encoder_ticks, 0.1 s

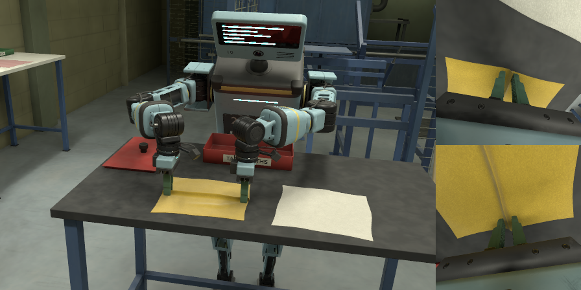R joints 117 29 -78 69 81 -97 -53, 637 -219 14, 0 -2 -100, 100 3 0, 15. L joints 124 1 -91 50 -88 90 -39, 632 12 14, 0 0 -100, 100 3 0, 14. Torso joints 329. Base. Camera 1749 93 578, -93 -14 -34, -16 99 4
3376,2375,1160,2833,2974,940,1451,15,3455,2057,1013,2618,1044,3071,1607,14,329,0,0,2048

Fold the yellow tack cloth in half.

3374,2374,1159,2830,2972,944,1448,9,3452,2056,1011,2615,1042,3067,1605,9,329,0,0,2048
